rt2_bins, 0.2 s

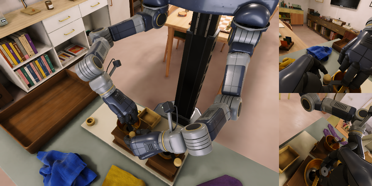R 573 -46 975, 0 0 -100, -3 100 0, 18, tips 14 31 124, 24 63 125, 7 64 125, -10 40 64, -21 39 57. L 620 14 972, -35 -66 -67, -89 46 1, 16, tips 15 -25 125, 16 -69 126, 6 -43 74, -10 -40 66, -21 -39 59. Base. Camera 855 217 1515, -56 -40 -73, -55 84 -4

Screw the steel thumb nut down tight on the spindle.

0 128 128 128 129 129 54 247 128 129 127 128 126 128 127 126 128 128 128 127 129 129 127 128 128 128 128 128 128 215 128 128 128 128 128 128 128 128 128 128 128 128 128 128 128 128 128 128
